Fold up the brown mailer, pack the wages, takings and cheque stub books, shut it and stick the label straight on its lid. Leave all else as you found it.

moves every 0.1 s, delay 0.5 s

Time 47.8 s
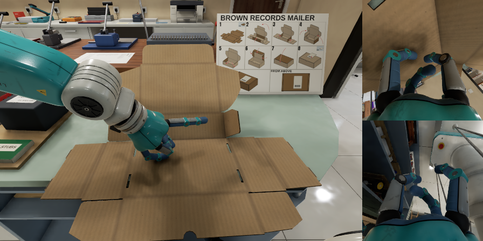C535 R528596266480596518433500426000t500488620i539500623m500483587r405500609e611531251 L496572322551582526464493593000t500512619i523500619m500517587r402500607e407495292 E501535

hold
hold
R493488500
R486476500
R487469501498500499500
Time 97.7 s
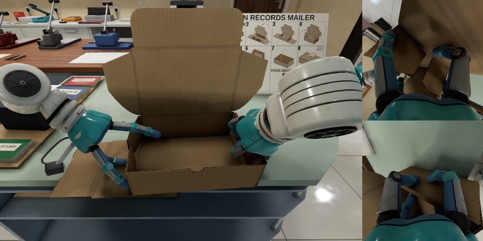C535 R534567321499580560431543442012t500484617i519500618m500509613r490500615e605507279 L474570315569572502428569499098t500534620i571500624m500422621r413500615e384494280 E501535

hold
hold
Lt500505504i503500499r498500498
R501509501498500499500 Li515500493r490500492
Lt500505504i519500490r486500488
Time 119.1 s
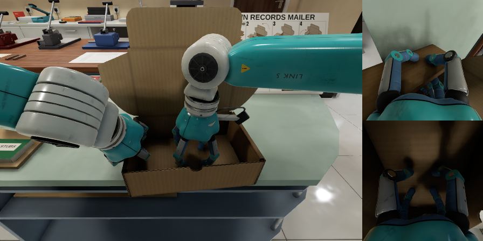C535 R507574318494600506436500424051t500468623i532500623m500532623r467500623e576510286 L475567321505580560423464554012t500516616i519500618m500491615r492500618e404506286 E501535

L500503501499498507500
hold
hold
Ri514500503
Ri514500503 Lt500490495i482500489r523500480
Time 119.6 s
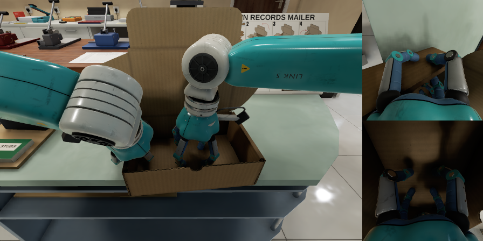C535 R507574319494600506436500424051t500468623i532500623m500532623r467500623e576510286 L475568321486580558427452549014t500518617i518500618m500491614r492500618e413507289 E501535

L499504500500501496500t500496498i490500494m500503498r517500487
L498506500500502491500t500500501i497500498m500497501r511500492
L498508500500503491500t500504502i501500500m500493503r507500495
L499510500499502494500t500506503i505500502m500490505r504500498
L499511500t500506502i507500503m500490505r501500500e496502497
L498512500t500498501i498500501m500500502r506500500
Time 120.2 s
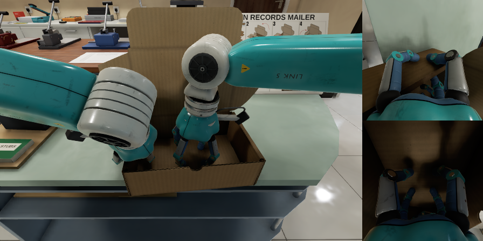C535 R507574319494600506436500424051t500468623i533500623m500532623r467500623e576510286 L475568321484580558428450549014t500519617i518500618m500491614r492500618e413507289 E501535

L498512501502500500500i497500500m500503500r507500500
Li497500500m500503500r506500500
Lt500497500i497500500m500502500r507500499
Ri513500504 Li498500500r506500498
hold
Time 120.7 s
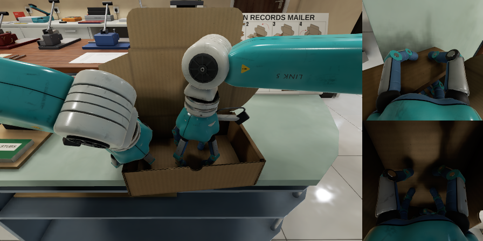C535 R507574319494600506436500424051t500468623i533500623m500532623r467500623e576510286 L476570321496582557425460552030t500525620i523500620m500481619r493500617e408507287 E501535

R500500501500500500500 L500500501500500500500
hold
hold
Ri509500501
hold
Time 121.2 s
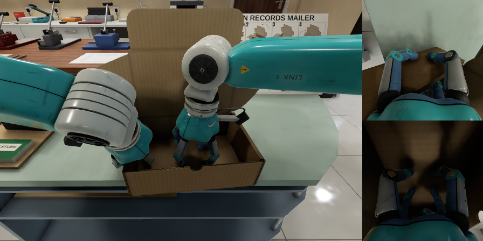C535 R507574319494600506436500424051t500468623i533500623m500532623r467500623e576510286 L476570321496583556425461553023t500522621i522500621m500485619r495500620e408507288 E501535

R502505499i508500500 L499503501502500500500m500499500
R504511497501501502500 L498509501505499501500
R505514496i507500500 L497512500506499501500
Ri508500502 Lr505500498
Lm500500501
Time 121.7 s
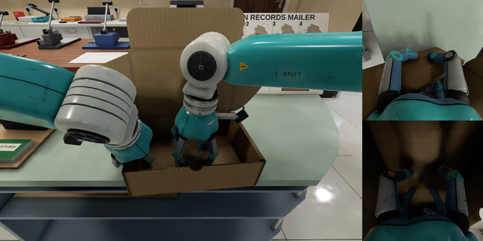C536 R506573319494600506436500423051t500468623i536500625m500532623r467500623e576510286 L476570320496584555425461554023t500522621i522500621m500485619r495500620e408506287 E501535

Li499500500
hold
R501502500i511500505
R501485500i512500505
R502467500i512500504
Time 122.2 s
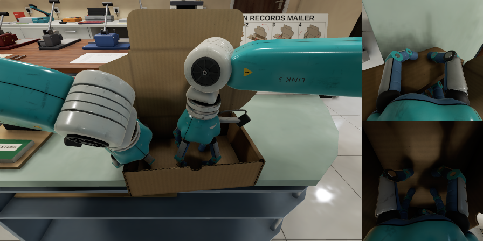C535 R507575318493600506435500424051t500468623i532500621m500532623r467500623e577511285 L476570321497583556425461553024t500521621i521500621m500484620r495500621e408507287 E501535

R504456501502500501500i499500500
R511457502506500500500i492500498
R523461505512500500500i491500497
R533468507518501499500
R538479508522501499500
R539491508524501499500i499500500 Lr505500497
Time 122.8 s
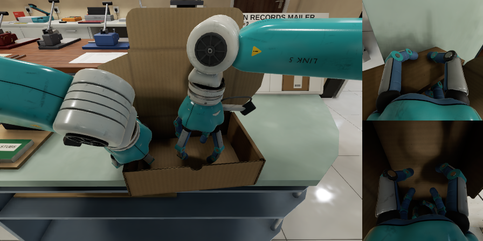C535 R508563318493599507435501424051t500468623i542500626m500532623r467500623e580506287 L476570321497583556425461553023t500522621i522500621m500485620r495500621e408507287 E501535

R539501508524501498500
R533513507520501499500
R519526505511501500500
R507533503505501499500
R501534501e497516493
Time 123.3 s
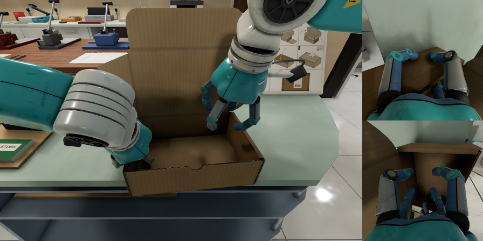C535 R528549323494589545434530431051t500468623i533500623m500532623r467500623e600500284 L476570321496583556425461553023t500522621i522500621m500485620r495500621e408507287 E501535

R500528500e497511495
R500513501
hold
hold
hold
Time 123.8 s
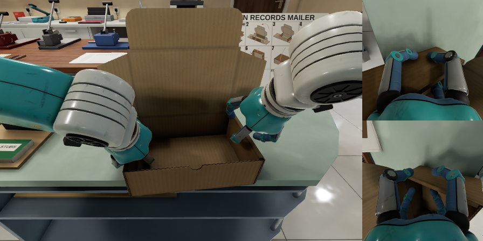C535 R535563325495581559434542437051t500468623i533500623m500532623r467500623e608507276 L476570321496583556425461553023t500522621i522500621m500485620r494500620e408507287 E501535

hold
hold
hold
R499500501
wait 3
R500501501t500504500i495500500m500496500r505500500 Li497500499m500501499r507500497
R500503501 Lt500497498i496500498m500503498r508500495
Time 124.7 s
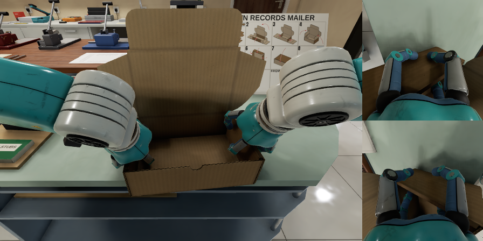C535 R535565325495581559434542437051t500468623i533500623m500532623r467500623e607509276 L476571321496583556425461553023t500522621i522500621m500485620r495500620e408507287 E501535

R500505500t500504500i495500500m500496500r505500500 L498510500
R500505500t500504500i495500500m500496500r505500500
R500504500t500504500i495500500m500496500r505500500 Lr508500496
R500504500t500504500i495500500m500496500r505500500 L498509500
R500505501t500504500i495500500m500496500r505500500
R500505501t500504500i495500500m500496500r505500500
R500504500t500504501i495500500m500496501r503500500 L498508500
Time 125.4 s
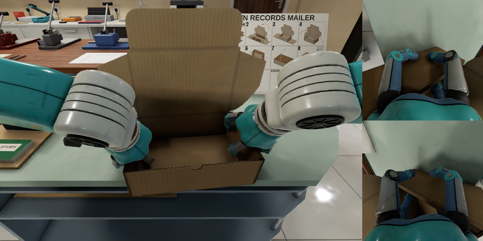C535 R535567325495581559434541437043t500472623i528500623m500528623r472500623e607510275 L476571321496583556425461553021t500521621i521500620m500487618r495500620e408507287 E501535

R501505500t500504501i495500500m500496501r499500500
R501505500t500504500i494500500m500495500r499500500
R500505500t500506500i494500500m500499500 Lt500497499
R500506501t500506500i494500500 L498507500
Rt500505500i494500500 L498505500
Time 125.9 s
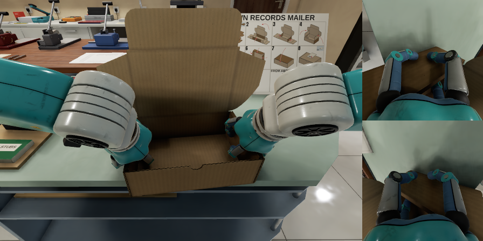C535 R535570325495581559434542437031t500478623i521500623m500523623r478500624e606511275 L475571321496582557425460553021t500521621i521500620m500487618r495500620e408507287 E501535

R500495500t500506500i494500500 L498496500
R500484500t500505499i494500499m500499499 L498486500
R500475501t500505500i494500499e504489505 L500476501
R501474500t500505500i494500499e504487506 L500474499
R500484499501500500500t500505500i498500499e503492503 L500484499
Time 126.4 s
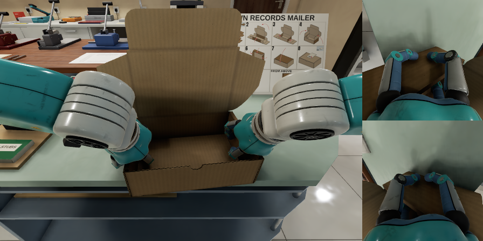C535 R535572325495581558434541436021t500486623i513500624m500521624r477500624e606512274 L475571321496582557425460553021t500521621i521500620m500487618r495500621e408507287 E501535

R500494499t500502499i497500498m500496499r504500499
Rt500505496i491500495m500491497r509500497 L500498499t500498500i499500500m500498501r506500496
Rt500506495i488500493m500489495r512500495 Lt500499500i501500500m500496502r504500497
Rm500489495
Rt500507496i487500493m500488495r512500495 Li499500500m500499501r506500497 B500500497
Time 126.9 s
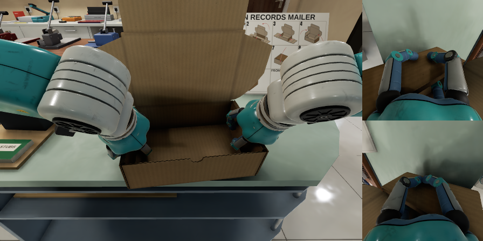C536 R535562325495581559434541437016t500493624i507500624m500522624r476500624e608507276 L475562320495581559425458551021t500521621i521500620m500487618r495500621e407504288 E501535

Rt500508496i486500492m500488495r512500495 Lt500497499i497500499m500502499r508500496 B500500491
Rm500487495r513500495 Lt500496498i496500498m500504498r509500495 B500500483
Rt500508495 Li496500499 B500500476
Ri486500491r512500495 L500498499i497500499m500501499 B500499470
Rm500488494 Lt500497499 B500498465
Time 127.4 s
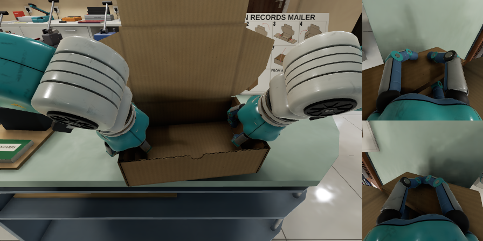C536 R535562325495581559434541437012t500493623i507500623m500519623r479500623e608507276 L475561320495580559425458551024t500522621i522500620m500484620r494500621e407504288 E501535

R502499500 B500496460
Rt500507496i488500493m500490495r510500496 B500495455
Rt500508496i486500492m500488495r511500495 L500499500 B500494449
Rr512500495 B500492445
Ri485500491 L500499500 B500490440
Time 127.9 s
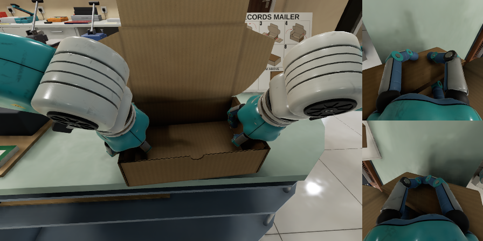C536 R535562325495581559434542437012t500494622i506500623m500519623r479500623e609507275 L475561320495580560425458551020t500521621i520500620m500487618r494500621e408504290 E501535

B500488436
Rm501488494 L500499500500501500500 B501486432
R501499499m501488494 B502484429
Rm501488494 B502482427
R501499500m501488494 B503480424
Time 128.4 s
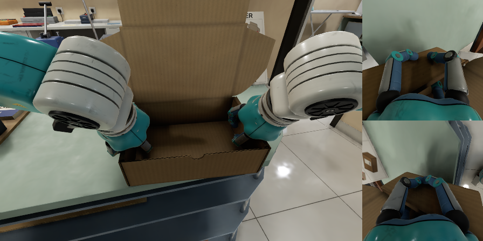C536 R535562325495581559434542437012t500494623i506500623m500519623r479500623e608507276 L475561320495580559425458551021t500521621i520500620m500487618r494500621e407504288 E501535

R501499500m501488495 L500499500 B504477423
Rm501488495 B504475426
Rm501488494 B504472431
Rm501488494 B503470431
Rm501488494 B503467431
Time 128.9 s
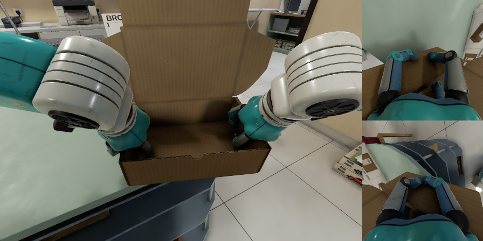C535 R535562325495581559434542437012t500494623i506500623m500519623r479500623e608507276 L476561320496580560425458552021t500521621i520500620m500487618r494500621e407504288 E501535

Rm501488494 B503464431
Rm501488495 B503462434
Rm501488495 B502459440
Ri484500490m501488495 B502456445
Rm501488494 B501453447
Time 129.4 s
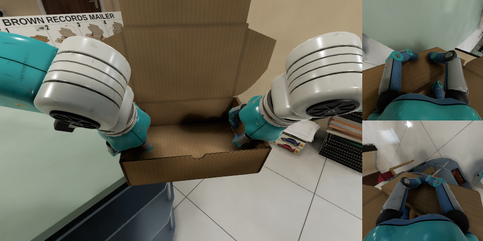C536 R535562325495581559434542437012t500494623i506500623m500519623r479500623e608507276 L476561321496580559425458552021t500521621i520500620m500487618r494500621e407504288 E501535

Rm501488494 B501451448
Rm502488495r511500496 B501448452
Rm502488495 B500445458
Rm502488495 B499443461
Ri485500491m502489496r510500496 B499441465
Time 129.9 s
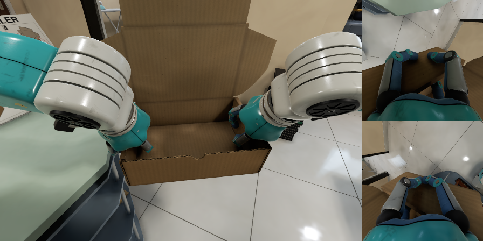C536 R535562325495581559434542437012t500494623i506500623m500519623r479500623e610507273 L476561321496580559425458552021t500521621i520500620m500487618r494500621e409504291 E501535

Ri484500490m502488495r511500495 Li498500499 B499438470
Rm502488494 B498436475
Rm502488494 B498434481
Rm502488495 L499499499500499500500 B497433487
Rm502488495 B497431493
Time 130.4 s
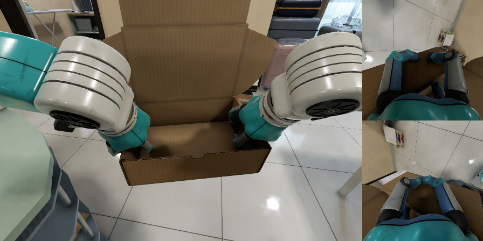C536 R535562325495581559434542437012t500494623i506500623m500519623r479500623e609507274 L476561321496580560425458552021t500521621i520500620m500487618r494500621e409504291 E501535

Rm502488495r511500496 L498499498 B496431486
Rm502488495 B496432473
Rm502488495 B497432470
Rm502488494
R500499501m502488494 Lt500496499 B495430497
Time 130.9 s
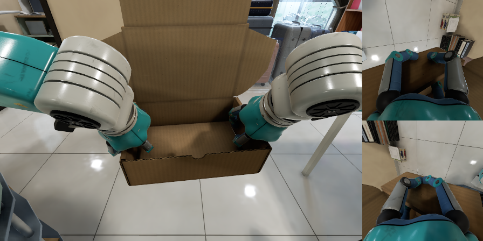C536 R535562325494581559434541437012t500494623i506500623m500519623r479500623e608507276 L476561320495580559425458551021t500521621i521500620m500487618r494500621e407504287 E501535

Rm502488494 B484429507
Rm502488495 L498497496 B470432485
Ri483500489m502489495 Lt500496498 B462435475
Rm502489495 B454436475
Rm503488495 B447437475
